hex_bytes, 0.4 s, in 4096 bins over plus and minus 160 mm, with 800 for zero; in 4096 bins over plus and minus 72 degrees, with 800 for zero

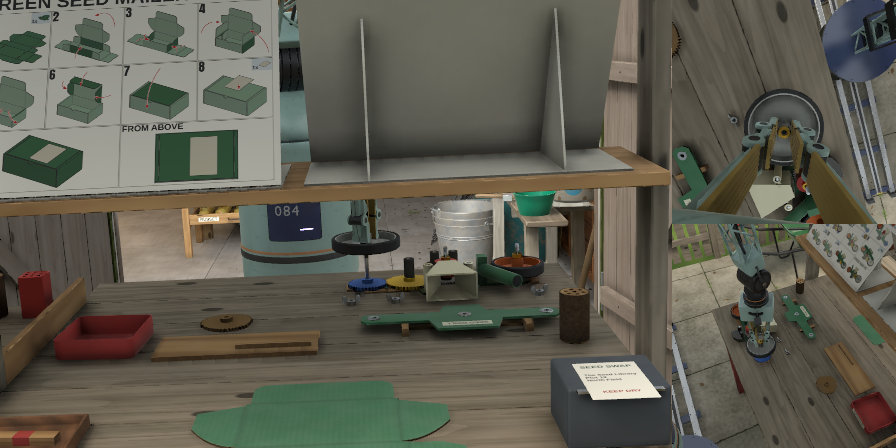R 34 395 1829, 0 100 0, 47 0 88, 21. Camera 1363, -1 21 98, 100 5 0

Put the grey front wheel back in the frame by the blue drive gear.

8038018A0800800800FFF
